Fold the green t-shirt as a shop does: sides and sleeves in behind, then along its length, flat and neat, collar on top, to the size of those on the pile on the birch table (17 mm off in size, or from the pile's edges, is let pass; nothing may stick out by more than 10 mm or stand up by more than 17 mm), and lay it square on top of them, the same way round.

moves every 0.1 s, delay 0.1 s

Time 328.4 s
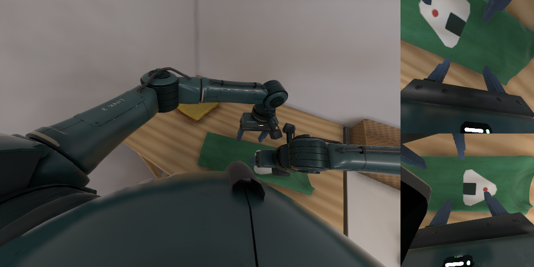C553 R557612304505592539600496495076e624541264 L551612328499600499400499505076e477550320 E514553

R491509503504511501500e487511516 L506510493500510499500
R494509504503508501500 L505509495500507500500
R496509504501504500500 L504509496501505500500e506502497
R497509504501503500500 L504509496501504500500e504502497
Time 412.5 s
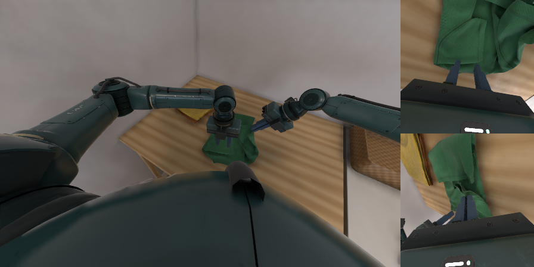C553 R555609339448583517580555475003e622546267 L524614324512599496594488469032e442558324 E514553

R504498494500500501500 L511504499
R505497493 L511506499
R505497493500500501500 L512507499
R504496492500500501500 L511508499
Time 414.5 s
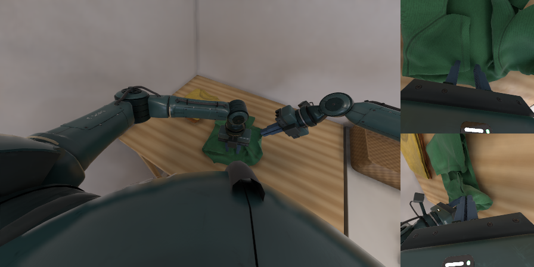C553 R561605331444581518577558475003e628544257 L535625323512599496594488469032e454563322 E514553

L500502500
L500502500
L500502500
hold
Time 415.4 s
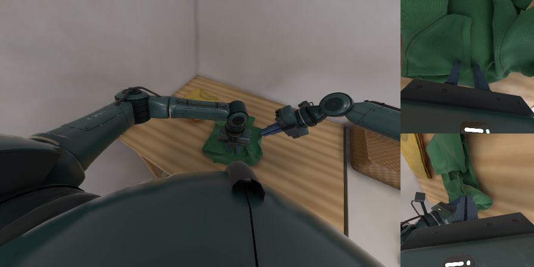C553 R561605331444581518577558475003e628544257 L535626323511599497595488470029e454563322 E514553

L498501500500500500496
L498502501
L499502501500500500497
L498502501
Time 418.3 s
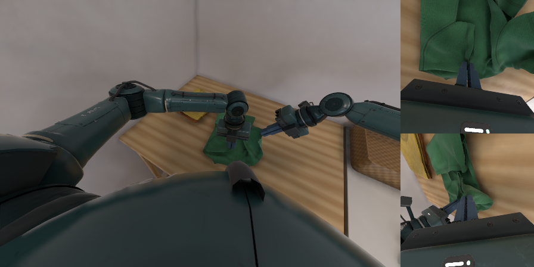C553 R561604331444581518577558475003e628544257 L533618325511599496595488472004e452560323 E514553

L506499502500493501500
L507499503500492501500
L508500502501491501500
L507500502501490501500
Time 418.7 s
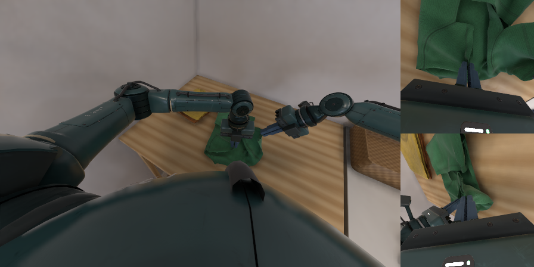C553 R561604331444581518577558475003e628544257 L536618326510599497598490482004e455560323 E514553

L506501502500490501500
L506502502500492501500
L505504502500494501500
L504506501500494501500
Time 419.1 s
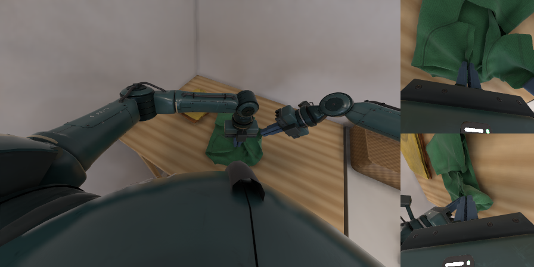C553 R561604331444581518577558475003e628544257 L539618327508600499600492496004e459560322 E514553

L504508501500495501500
L503508501501496501500
L502508501501495500500e504500499
L502507500500496500500
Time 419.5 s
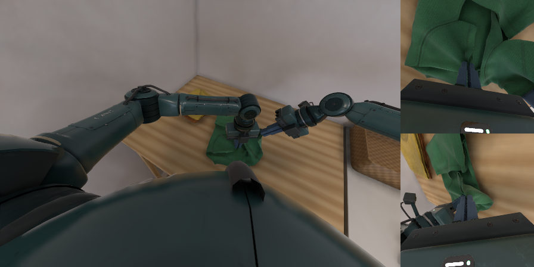C553 R561605331444581518577558475003e628544257 L540622327507600500600493503004e461562321 E514553

L501505501
R500500500 L501503500500499500500
hold
hold
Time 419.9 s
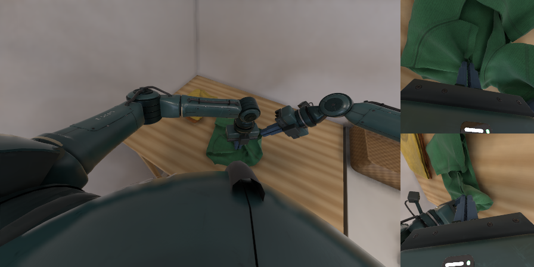C553 R561605331444581518577558475003e628545257 L541624327507600500600493507004e462562321 E514553

hold
L501500500500500502500
L502500500500501505500
L503500500500502507500
L504501500500502507500
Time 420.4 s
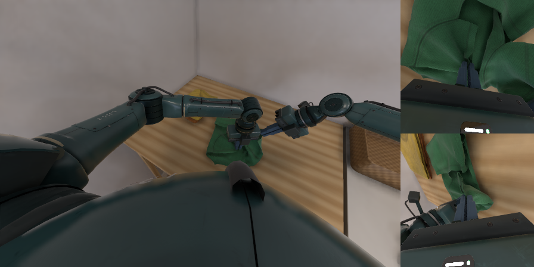C553 R561605331444581518577558475003e628545257 L541624327503600500600497506004e465562320 E514553

L503501500500501507500
L503500499499501506510
hold
L500498500500500501514
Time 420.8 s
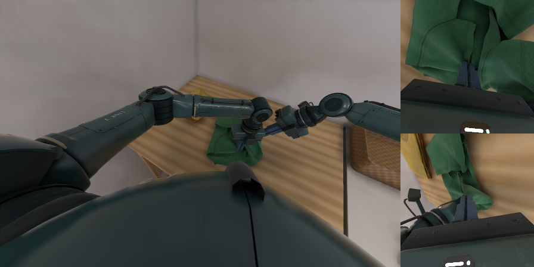C553 R561605331444581518577558475003e628544257 L543624327493600499600507504008e472561319 E514553

L499496501
L499495501
L499497500
hold
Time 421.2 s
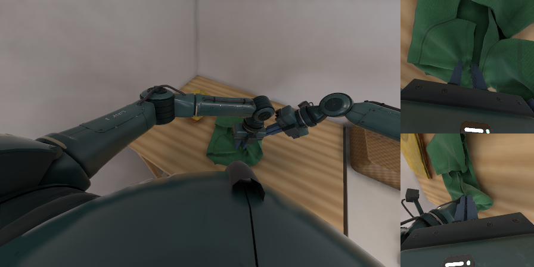C553 R561605331444581518577558475003e628544257 L542623327492600499600508504022e472560319 E514553

L500500500
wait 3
L500494500
L499488500500500499503
L498484500
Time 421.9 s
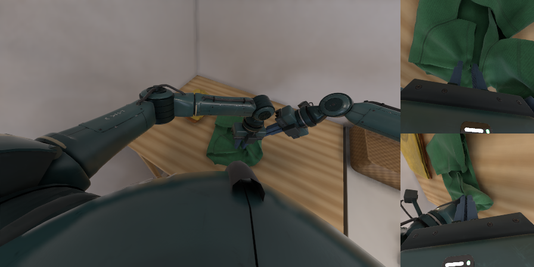C553 R561605331444581518577558475003e628544257 L542621327492600499600508504022e472559319 E514553

L497484500500501499500
L495484501500503498500
L491485503500505497500
L485486506500506496500
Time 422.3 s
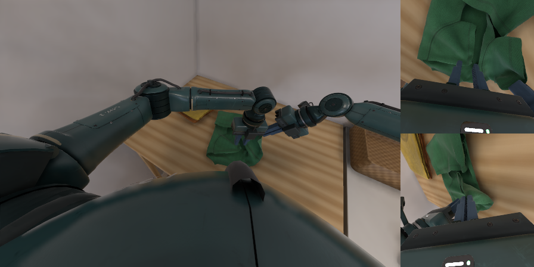C553 R561605331444581518577558475003e628545257 L541614327495600500600505502025e469557321 E514553

L479486509500507496504
L473487512499507496500e465493508
L470488515499507495500e462492507
L470490516499507495500
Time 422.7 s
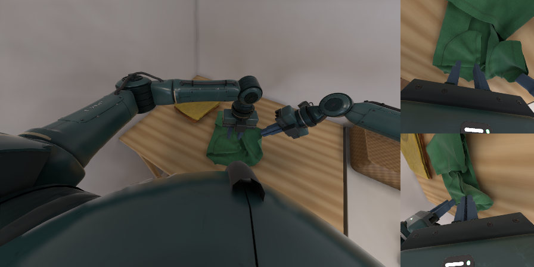C553 R561605331444581518577558475003e628545257 L532608331501600500600499491029e456554324 E514553

L471492516499507495503
L474494517499507495500
L477496518499505496500
L479497519499504496500
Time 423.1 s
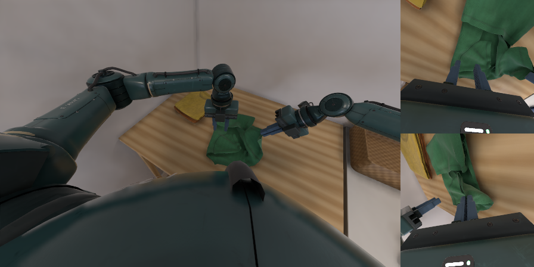C553 R561605331444581518577558475003e628544257 L519604338509600498598490481032e440553325 E514553

L481497520499504496500
L482498520499504497500
L484498519499504497503
L486499519500503497500
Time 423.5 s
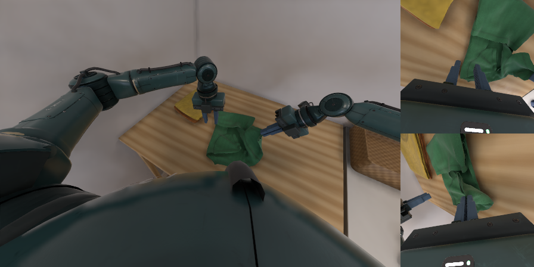C553 R561605331444581518577558475003e628544257 L511603346515599496595484475032e431553323 E514553

L488499517500503497500
L491499514499503497500
L493500511
L495500507
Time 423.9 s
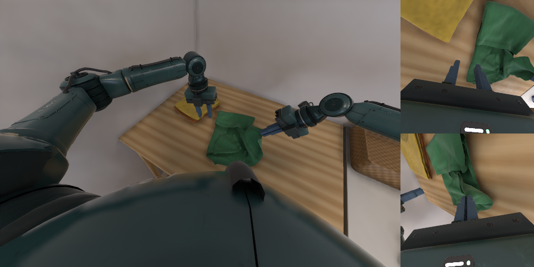C553 R561605331444581518577558475003e628544257 L505602353520598494593480470035e427553322 E514553

L498500502500500500500
L500500500
hold
R499500500
R496498500500500499500
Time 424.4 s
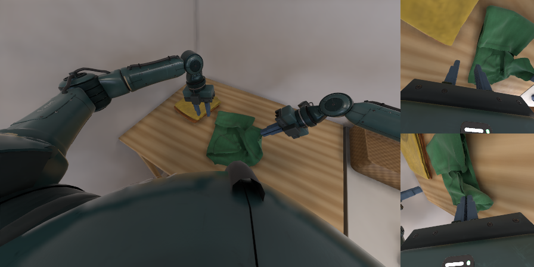C553 R561605331444581518577558475003e628544257 L504603355520598494593479470035e427553322 E514553

R493496500500500497500
R491495500499500496500
R489495500498500496500e496490510
R487496500498500495500
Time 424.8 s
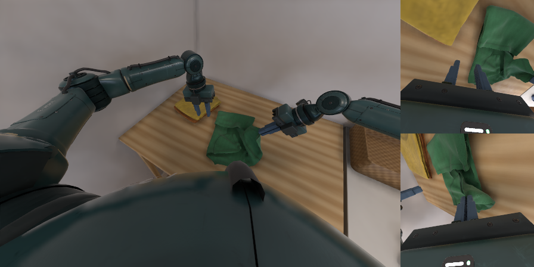C553 R558603331447583517579556474003e627543259 L504603355520598494593479470035e427553322 E514553

R485496500498500494500
R484497499498500494500
R483496500498500494500
R483498500498500493500
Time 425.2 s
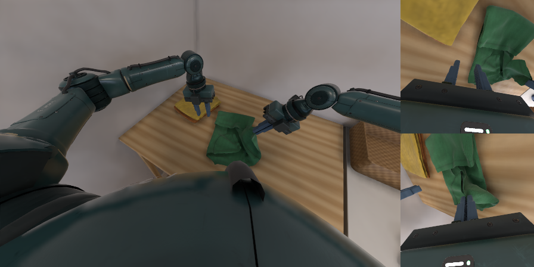C553 R552601330454588515583548473003e624539265 L504603355520598494593479470035e427553322 E514553

R482499500498500493500
R481500500497500492500
R480501501497500492500
R480505501497500492500
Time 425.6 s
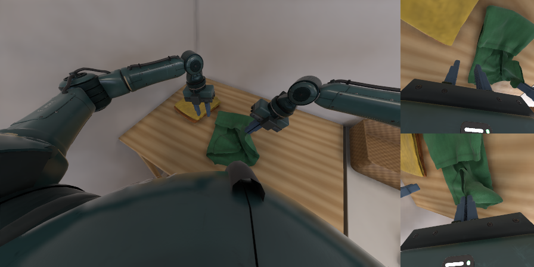C553 R544601330464593512588538471003e618536273 L504603355520598494593479470035e427553322 E514553

R481509501497500492500
R480512500497500492500e476495522
R481514501497500491500
R482515501497500491500
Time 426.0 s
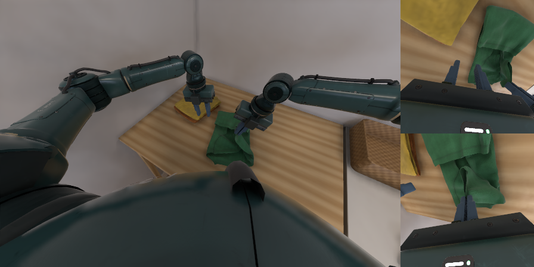C553 R535605331476597508592525470003e608534283 L504603355520598494593479470035e427553322 E514553

R485515500497500492500
R486514500498501493500
R488514501498503494500
R489515501498504494500
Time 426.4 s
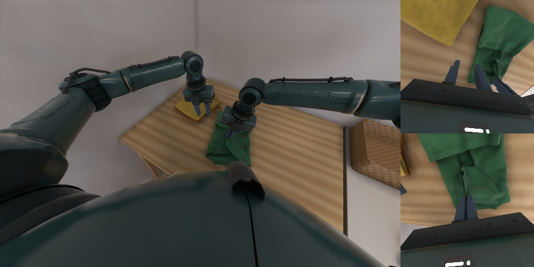C553 R528611331489599504594512469003e596535291 L504603355520598494593479470035e427553322 E514553

R490514501498503494500
R491514500498503495500
R492514500498503495500
R494512500498503496500
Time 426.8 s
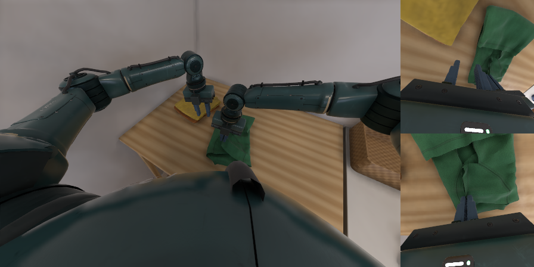C553 R523617331497600501593503463003e587538295 L504603355520598494593479470035e427553322 E514553

R495511500499502496500
R496510500499502497500
R497508501499501497500
R498505501
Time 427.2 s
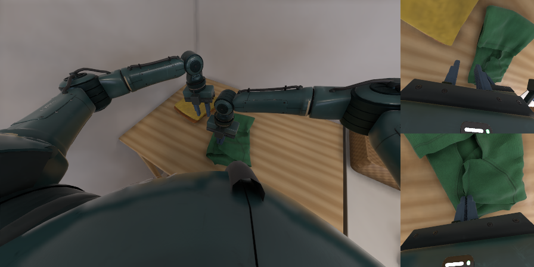C553 R521623331503600499592496460003e581541297 L504603355520598494593479470035e427553322 E514553

R499502500
hold
hold
R499500501499501500500
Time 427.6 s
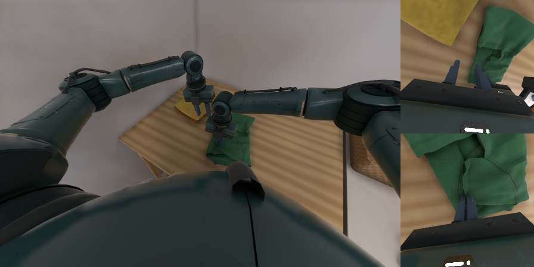C553 R520624331505600499591495460003e579542298 L504603355520598494593479470035e427553322 E514553

R497500501
R495501501e494498502
R495501501
R496500501499500499500
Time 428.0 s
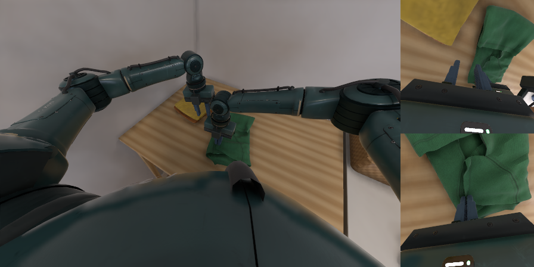C553 R519624331505600498591494459003e578541298 L504603355520598494593479470035e427553322 E514553

R497500501499500499511
R497499501
R498498501500500500520
R499496501
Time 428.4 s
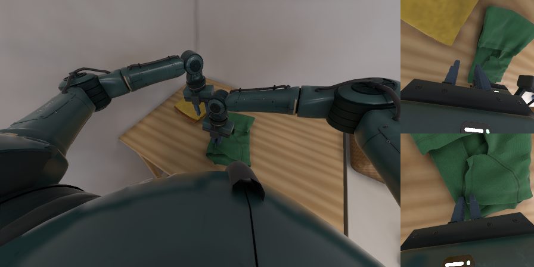C553 R518624332506600497591493459017e576541298 L504602355520598494593479470035e427553322 E514553

R499495501
R499497500
hold
R500500500
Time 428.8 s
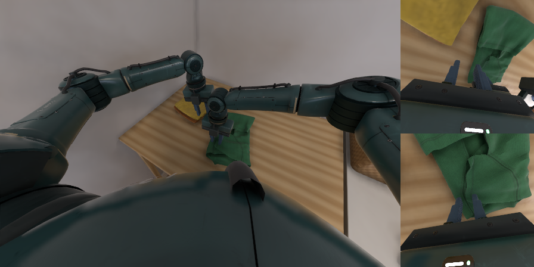C553 R517622332506600497591493459024e575541299 L504602355520598494593479470035e427553322 E514553

hold
R500499500
R500495500
R500490500500500500503
R500487500
R500486501
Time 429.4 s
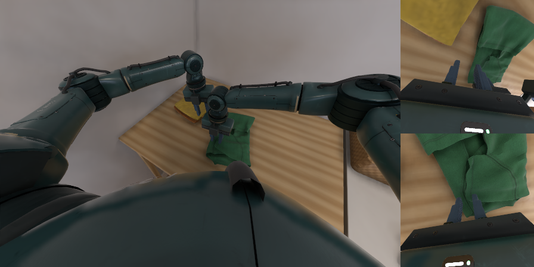C553 R517620332506600497591493459026e576539299 L504603355520598494593479470035e427553322 E514553

R501487501501499500500 L501501500
R504488501501498501500 L501501501500500501500
R509490501501498502500
R515490502501498502503 L501501501
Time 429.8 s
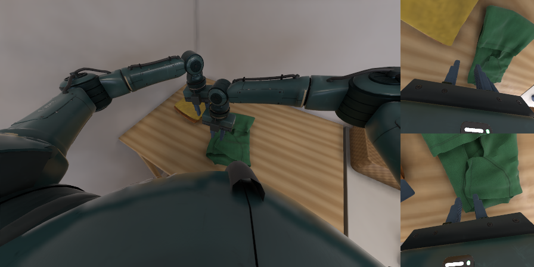C553 R518614332506600498592494461027e578536298 L504603355519598494593480470035e428553323 E514553

R521491503501497502500 L501501501
R527491504500496502504e523491491 L502502501
R530493504500496502500 L502502502501500501500e502497501
R530495505501497502500 L502501502
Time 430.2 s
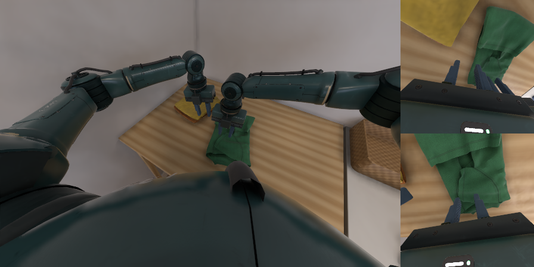C553 R527610334502600499593497465031e587533295 L505603356519598494593480470035e428553323 E514553

R528498506501498502500 L503501502501500502500
R526500507500498501503 L504505502501500504500
R524500509500499501500 L506505503501500504500
R522500509501500501500 L508505503501500504500
